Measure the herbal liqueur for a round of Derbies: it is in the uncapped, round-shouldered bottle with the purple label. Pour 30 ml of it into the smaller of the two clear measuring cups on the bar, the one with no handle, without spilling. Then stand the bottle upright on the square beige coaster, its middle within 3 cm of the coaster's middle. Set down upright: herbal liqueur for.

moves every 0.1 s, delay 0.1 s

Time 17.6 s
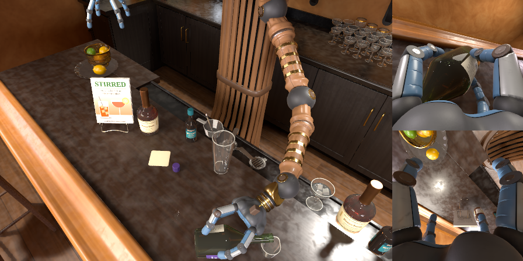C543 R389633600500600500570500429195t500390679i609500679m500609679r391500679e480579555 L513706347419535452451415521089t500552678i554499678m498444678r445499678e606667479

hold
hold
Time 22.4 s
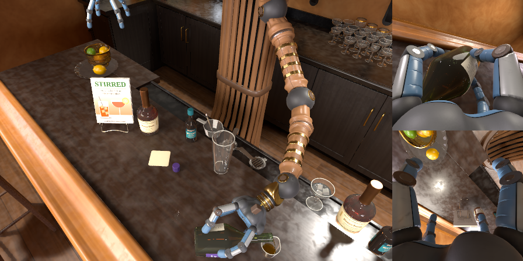C543 R389633600500600500570500429195t500390679i609500679m500609679r391500679e480579555 L512705347418532452454414521089t500552678i554499678m498444678r445499678e606669480

hold
hold
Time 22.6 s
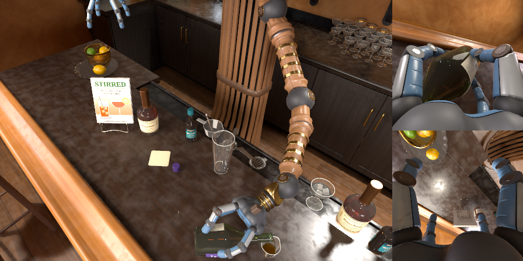C543 R389633600500600500570500429195t500390679i609500679m500609679r391500679e480579555 L512705347418532452454414521089t500552678i554499678m498444678r445499678e606669480

hold
L501498503500500496500
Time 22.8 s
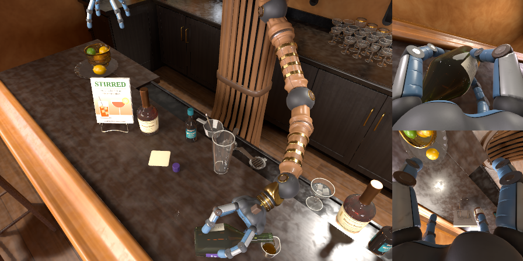C543 R389633600500600500570500429195t500390679i609500679m500609679r391500679e480579555 L512705347418532452454414521089t500552678i554499678m498444678r445499678e606669480

L501500503500500491500
L501499503500500488500e502481489
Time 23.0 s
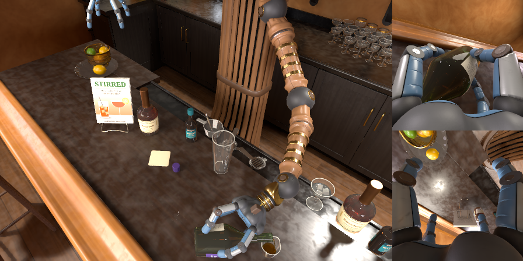C543 R389633600500600500570500429195t500390679i609500679m500609679r391500679e480579555 L512706348419534452452415521089t500552678i554499678m498444678r445499678e606668480

L502497503500500487500
L503495503500500491500
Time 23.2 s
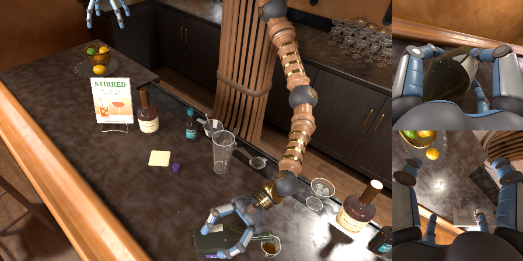C543 R389633600500600500570500429195t500390679i609500679m500609679r391500679e480579555 L512707348422541452445419521089t500552678i554499678m498444678r445499678e608665478

hold
hold
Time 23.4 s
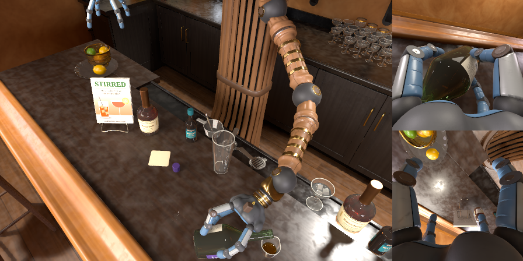C543 R389633600500600500570500429195t500390679i609500679m500609679r391500679e480579555 L513707347425546452439423521089t500552678i554499678m498444678r445499678e609662477

hold
hold
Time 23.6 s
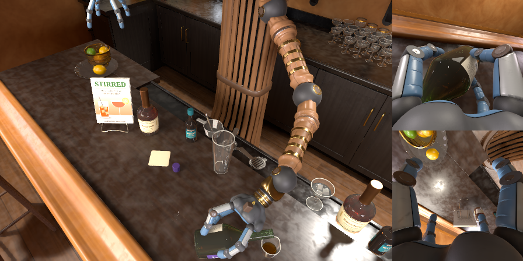C543 R389633600500600500570500429195t500390679i609500679m500609679r391500679e480579555 L513707348425547452439424521089t500552678i554499678m498444678r445499678e609661477

hold
hold
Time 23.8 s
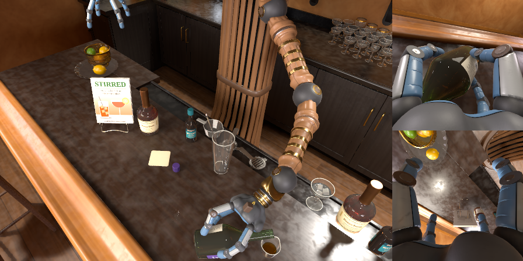C543 R389633600500600500570500429195t500390679i609500679m500609679r391500679e480579555 L513707347425547452439423521089t500552678i554499678m498444678r445499678e609661477

hold
hold
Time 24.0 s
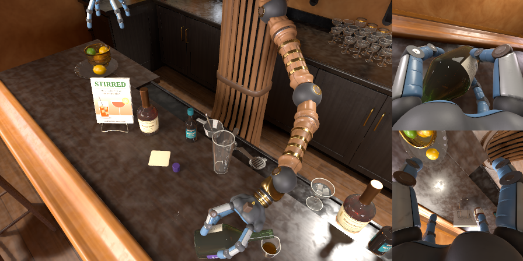C543 R389633600500600500570500429195t500390679i609500679m500609679r391500679e480579555 L513707348425547453439423521089t500552678i554499678m498444678r445499678e609661477

hold
hold
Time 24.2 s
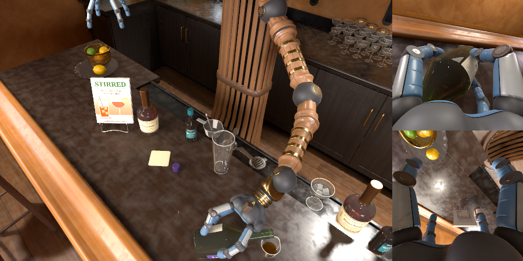C543 R389633600500600500570500429195t500390679i609500679m500609679r391500679e480579555 L513707348425547453439423521089t500552678i554499678m498444678r445499678e609661477

hold
hold
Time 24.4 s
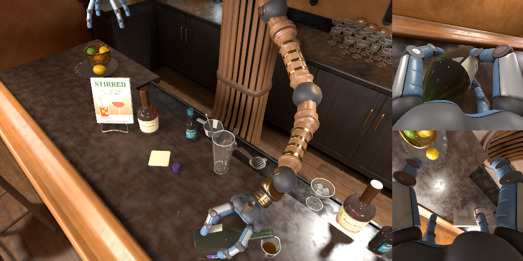C543 R389633600500600500570500429195t500390679i609500679m500609679r391500679e480579555 L513707348425547453439423521089t500552678i554499678m498444678r445499678e609661477

hold
hold
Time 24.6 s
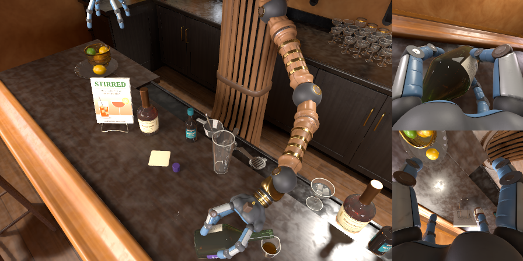C543 R389633600500600500570500429195t500390679i609500679m500609679r391500679e480579555 L513707348425547453439423521089t500552678i554499678m498444678r445499678e609661477

hold
hold
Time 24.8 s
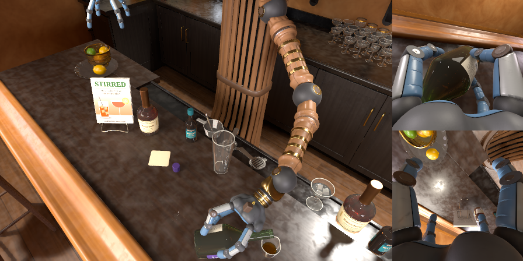C543 R389633600500600500570500429195t500390679i609500679m500609679r391500679e480579555 L513707348425547453439423521089t500552678i554499678m498444678r445499678e609661477

hold
hold
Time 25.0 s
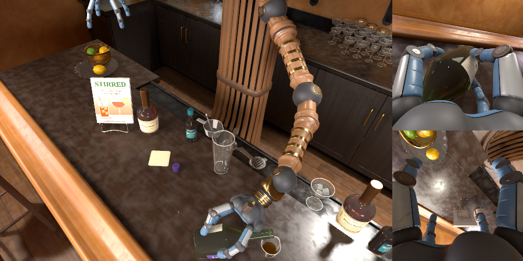C543 R389633600500600500570500429195t500390679i609500679m500609679r391500679e480579555 L513707348425547453439423521089t500552678i554499678m498444678r445499678e609661477

hold
L498488506499501498500
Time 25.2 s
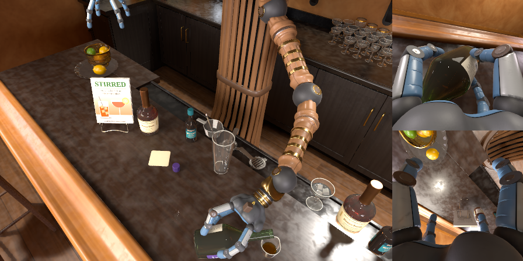C543 R389633600500600500570500429195t500390679i609500679m500609679r391500679e480579555 L513707348425547453439423521089t500552678i554499678m498444678r445499678e609661477

L495480511498502496500e506488495
L491472516497502494500e512481493
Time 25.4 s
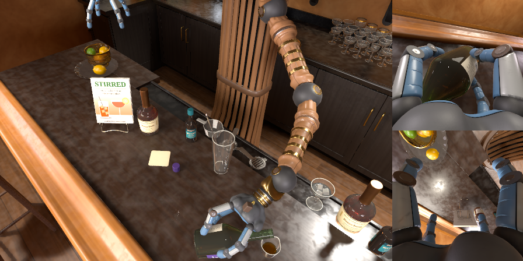C543 R389633600500600500570500429195t500390679i609500679m500609679r391500679e480579555 L513706348426547453438424521089t500552678i554499678m498444678r445499678e610661477

L487468521497503492500e512475491
L479466529497505489500e509468489
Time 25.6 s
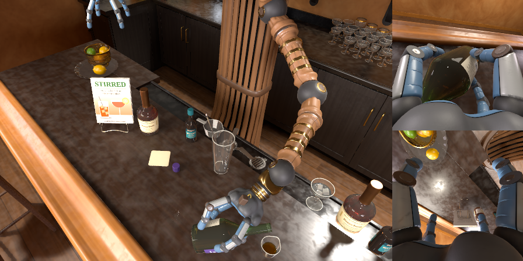C543 R389633600500600500570500429195t500390679i609500679m500609679r391500679e480579555 L511702351427549453436427524089t500552678i554499678m498444678r445499678e614657476

L474468534497505486500e505463488
L470472537496506484500e498461486
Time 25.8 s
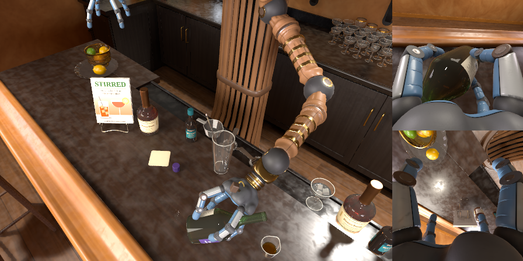C543 R389633600500600500570500429195t500390679i609500679m500609679r391500679e480579555 L506695356429554454431433527089t500552678i554499678m498444678r445499678e618650474

L469476539495507483500e491461485
L469480539495507483500e486464487
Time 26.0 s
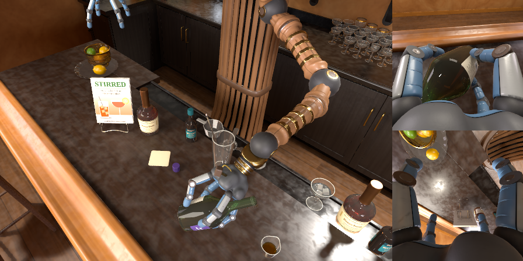C543 R389633600500600500570500429195t500390679i609500679m500609679r391500679e480579555 L500690364435561455425443532089t500552678i554499678m498444678r445499678e619642472

L470483539496507484500e481467488
L471487539496507484500e476468488
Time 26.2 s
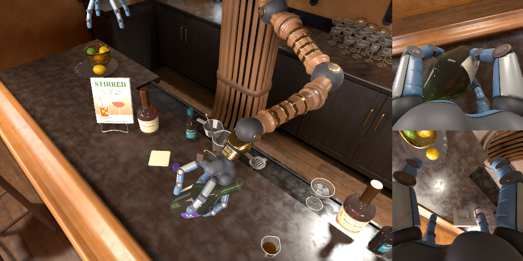C543 R389633600500600500570500429195t500390679i609500679m500609679r391500679e480579555 L493687372441567455420454538089t500552678i554499678m497444678r445499678e618633469

L472489539496506483500e472469489
L473490540496506483500e468473490
